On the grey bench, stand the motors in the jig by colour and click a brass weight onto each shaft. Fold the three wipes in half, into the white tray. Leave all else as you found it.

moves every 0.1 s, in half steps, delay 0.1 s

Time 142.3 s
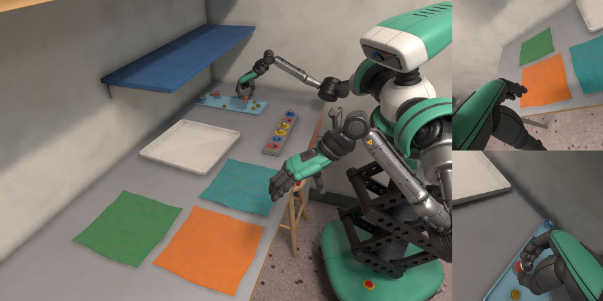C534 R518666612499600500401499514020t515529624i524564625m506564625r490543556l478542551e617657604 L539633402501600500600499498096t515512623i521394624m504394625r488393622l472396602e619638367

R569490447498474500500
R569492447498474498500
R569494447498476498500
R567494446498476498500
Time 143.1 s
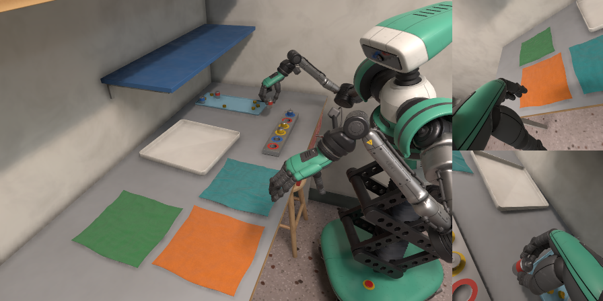C534 R546663592498600499402498481020t515529624i524564625m506564625r490543556l478542551e636666602 L539633402501600500600499498096t515512623i521394624m504394625r488393622l472396602e619638367

R565502454498482498500
R562506460498486500500
R552514469498490500500
R541522477
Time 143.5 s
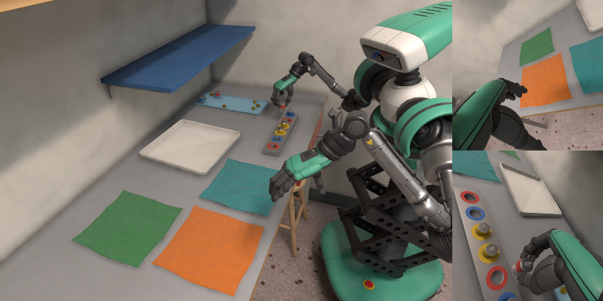C534 R558665584498600498404497471020t515529624i524564625m506564625r490543556l478542551e644672597 L539633402501600500600499498096t515512623i521394624m504394625r488393622l472396602e619638367

R525530486500496498500
R514532493
R506530498
R502524498498500500500
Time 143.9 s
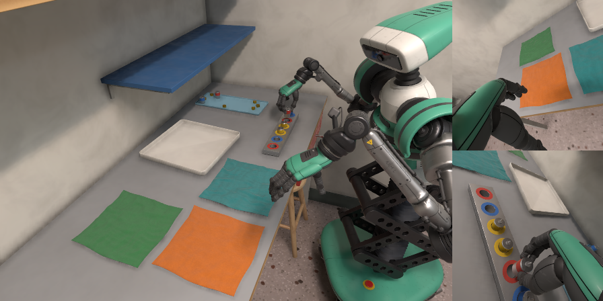C534 R562671583499600498405498470020t515529624i524564625m506564625r490543556l478542551e649675593 L539633402501600500600499498096t515512623i521394624m504394625r488393622l472396602e619638367

R500516498
R500510500
Rt502518495i497487496
R500502500
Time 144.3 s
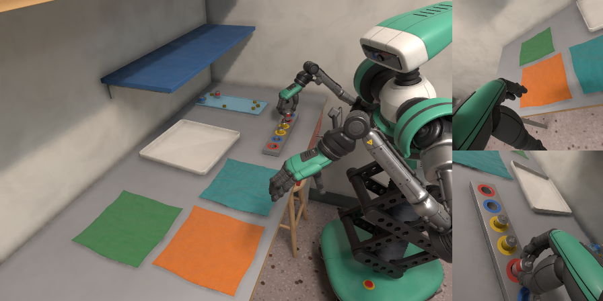C534 R562674582499600497405498470020t515529624i524564625m506564625r490543556l478542551e651676592 L539633402501600500600499498096t515512623i521394624m504394625r488393622l472396602e619638367

hold
hold
hold
R500498502500500498500
R498498502498500496500
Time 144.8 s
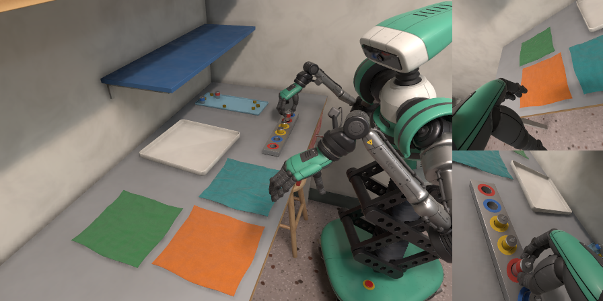C534 R562674582499600497405498470020t514528624i523563625m506563624r490543556l478542551e651676592 L539633402501600500600499498096t515512623i521394624m504394625r488393622l472396602e619638367

R498500502498500496500
R498504500
R500506500
R500506500
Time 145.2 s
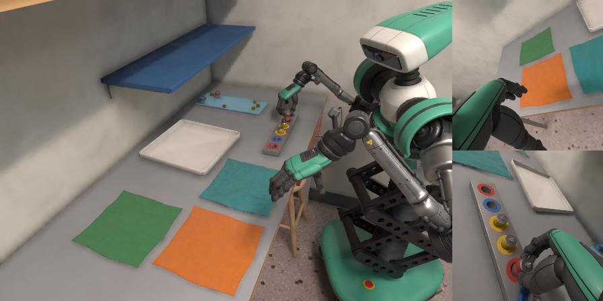C534 R561674583501600496405500470020t514528624i523563625m506563624r490543556l478542551e650675593 L539633402501600500600499498096t515512623i521394624m504394625r488393622l472396602e619638367

R500506500
R500506500
R500508500
R500510500
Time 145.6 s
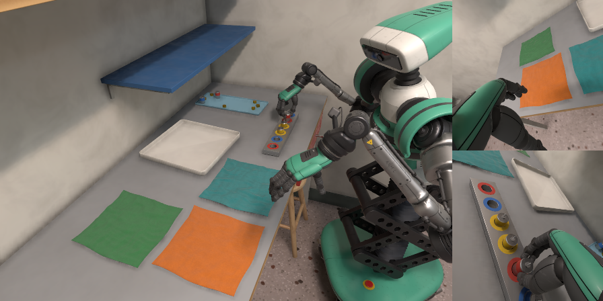C534 R562676583501600496405500470020t514528624i523563625m506563624r490543556l478542551e651676592 L539633402501600500600499498096t515512623i521394624m504394625r488393622l472396602e619638367

R500508500t502520494m501494498
R500508500
R500506500
R500504500
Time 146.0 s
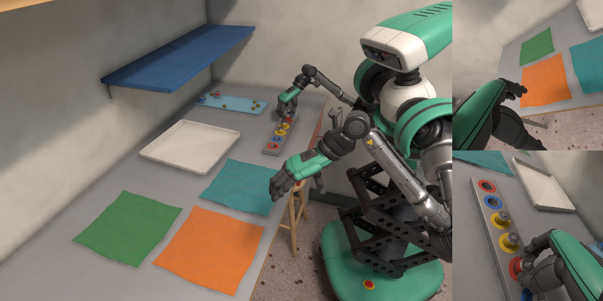C534 R561678583501600496405500470020t514528624i523563625m507564625r490543556l478542551e652676591 L539633402501600500600499498096t515512623i521394624m504394625r488393622l472396602e619638367

hold
hold
hold
R502500500t502510498i499494498m500497499
Rt501500500i500499500m500499500
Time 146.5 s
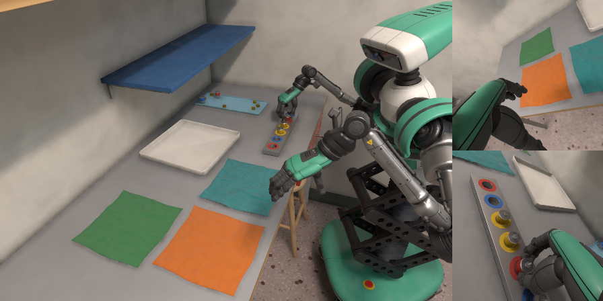C534 R562678583501600496405500470020t514528624i523563625m507564625r490543556l478542551e652676591 L539633402501600500600499498096t515512623i521394624m504394625r488393622l472396602e619638367

Rt500499500i500501500m500501500
Rt500499500i500502500m500502500
Rt500499500i500502500m500503500
Rt500498500i500503500m500503500
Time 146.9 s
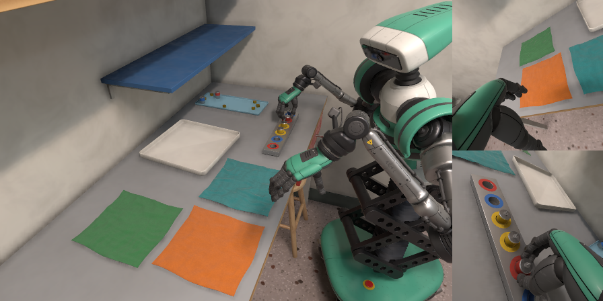C534 R562678583501600496405500470025t514526625i523566626m507566625r490543556l478542551e652676591 L539633402501600500600499498096t515512623i521394624m504394625r488393622l472396602e619638367

Rt500492500i500508500m500508500r500498503l501498502
Rt501491500i500510500m500510500r500499503l500499503
Rr500498507l501498506
Rm499504500r500500504l500500504
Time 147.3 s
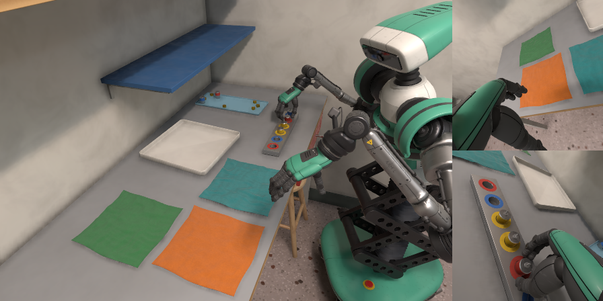C534 R562678583501600496405500470043t514518625i523575626m507576625r490542560l478540554e652676591 L539633402501600500600499498096t515512623i521394624m504394625r488393622l472396602e619638367

Rr500500503l500500502
Rr500500502l500500502
Rr500500502
Rr500500502
Rr500500502l501500501
Rt500501500
Rr500499501l501500501
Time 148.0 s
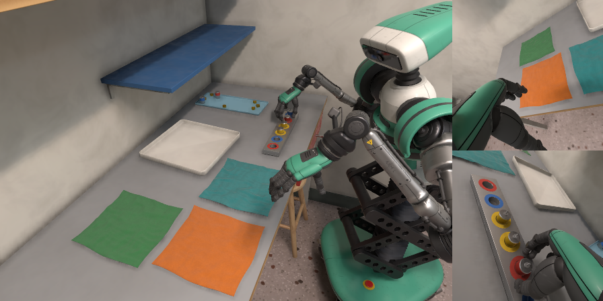C534 R562678583501600496405500470045t515517625i523576626m506577625r490541565l479540559e652676591 L539633402501600500600499498096t515512623i521394624m504394625r488393622l472396602e619638367

R500498500r500499501l500499501
R500490500
R498482502e486500505
R496470504500502500500
R493462509500504500500
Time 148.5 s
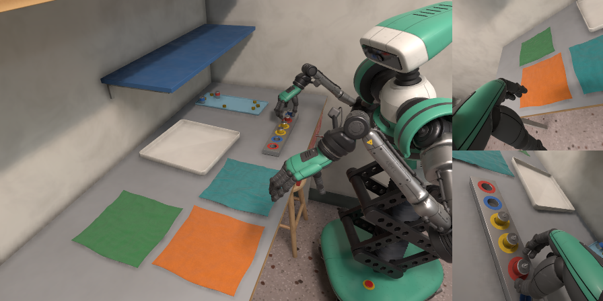C534 R561675583501600496405500470044t515517625i523576626m506577625r490540566l478539560e650676592 L539633402501600500600499498096t515512623i521394624m504394625r488393622l472396602e619638367

R483458517502508500500
R472462530502512500500
R457472545502518500500
R446482560502524500500
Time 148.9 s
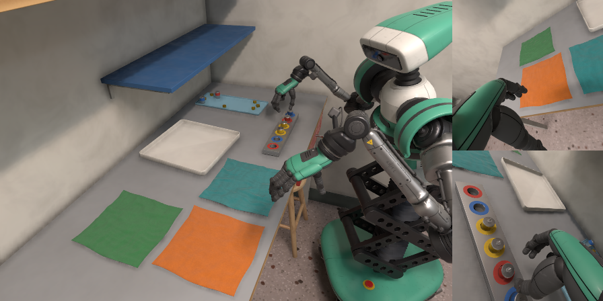C534 R556668588501600497402500478044t515517625i523576626m506577625r490540566l478539560e643672598 L539633402501600500600499498096t515512623i521394624m504394625r488393622l472396602e619638367

R436492568502528500500
R433494575502530500500
R433496577502530500500
R433498579504530502500
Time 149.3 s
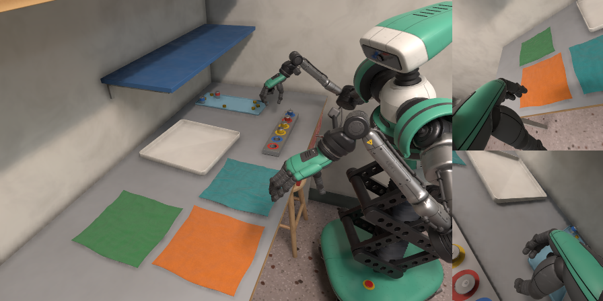C534 R542666602501600498400501497044t515517625i523576626m506577625r490540566l478539560e634665603 L539633402501600500600499498096t515512623i521394624m504394625r488393622l472396602e619638367

R435500580504530502500
R439500582504528502500
R448500588502528502500
R454502591502526502500
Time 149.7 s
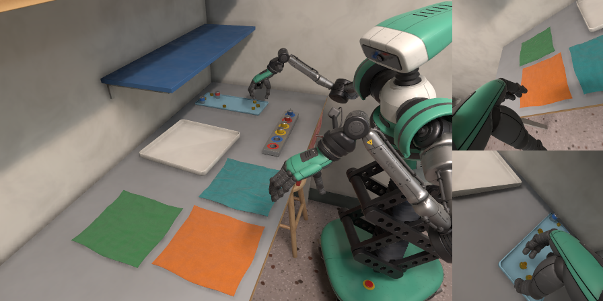C534 R530666618501600499401501517044t515517625i523576626m506577625r490540566l478539560e626658607 L539633402501600500600499498096t515512623i521394624m504394625r488393622l472396602e619638367

R460504597502524502500
R462504599502522502500
R464504599502522502500
R466504598502522502500
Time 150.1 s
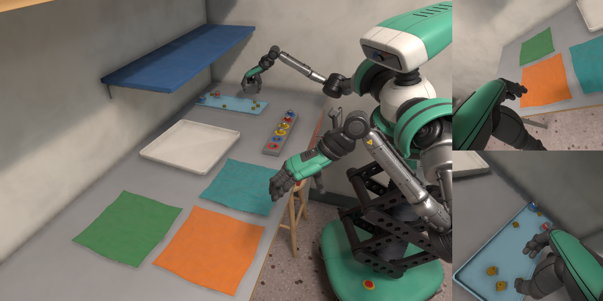C534 R521667637501600499405501532044t515517625i523576626m506577625r490540566l478539560e618652608 L539633402501600500600499498096t515512623i521394624m504394625r488393622l472396602e619638367

R468506596502522502500
R470506592502522502500
R473506580502520502500
R478504564502516502500
